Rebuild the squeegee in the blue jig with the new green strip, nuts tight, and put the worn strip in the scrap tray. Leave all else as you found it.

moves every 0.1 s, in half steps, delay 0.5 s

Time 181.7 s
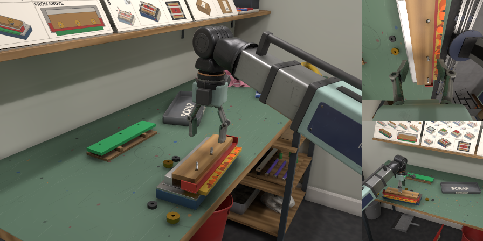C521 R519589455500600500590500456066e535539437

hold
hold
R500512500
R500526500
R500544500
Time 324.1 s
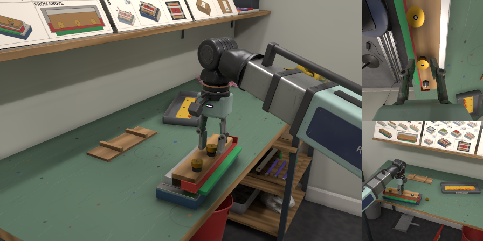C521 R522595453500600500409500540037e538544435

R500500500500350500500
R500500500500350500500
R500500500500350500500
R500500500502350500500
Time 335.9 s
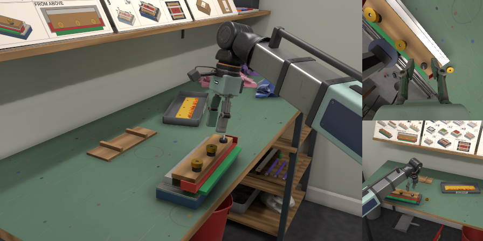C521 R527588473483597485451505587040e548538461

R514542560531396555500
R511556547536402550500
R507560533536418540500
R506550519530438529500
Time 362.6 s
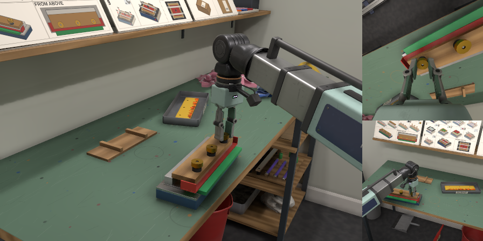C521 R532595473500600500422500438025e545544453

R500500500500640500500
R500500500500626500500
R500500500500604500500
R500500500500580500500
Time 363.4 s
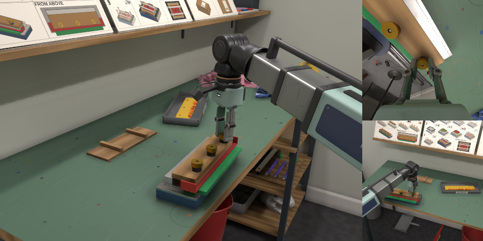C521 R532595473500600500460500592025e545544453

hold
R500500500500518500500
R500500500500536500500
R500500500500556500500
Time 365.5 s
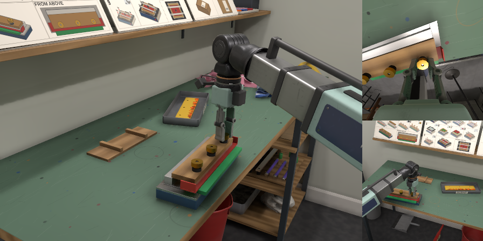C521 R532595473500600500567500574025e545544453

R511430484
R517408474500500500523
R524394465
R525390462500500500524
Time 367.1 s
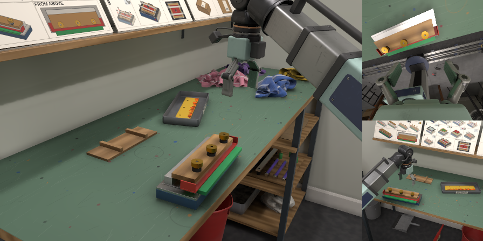C521 R539563463499600501568500573096e551517444

hold
hold
hold
hold
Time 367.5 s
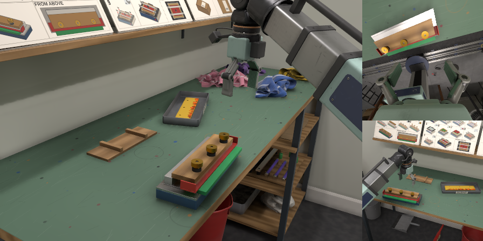C521 R539563463499600501568500573096e551517444

hold
hold
hold
hold
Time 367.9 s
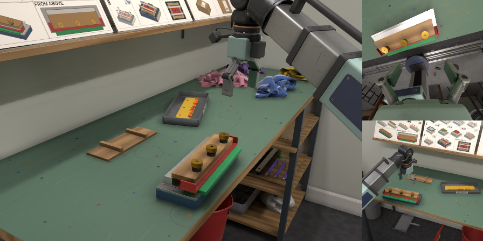C521 R539563463499600501568500573096e551517444

done
